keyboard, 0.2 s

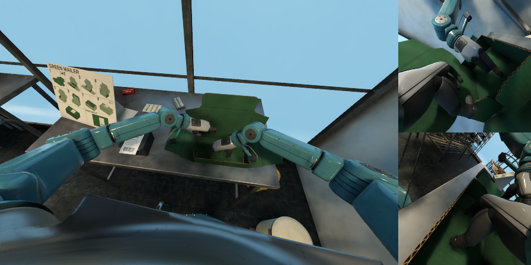R 97 579 302, 1 100 6, -99 0 12, 46, tips 16 6 125, 14 90 126, 6 44 74. L 35 520 384, 28 93 25, -96 29 2, 27, tips 19 -19 107, 16 -78 108, 7 -43 74. Base. Head 11 53. Camera 596, 0 80 60, 100 0 0

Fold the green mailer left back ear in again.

R> d18 r28 s1 e1 x7 L> z6 thumb -2 1 0
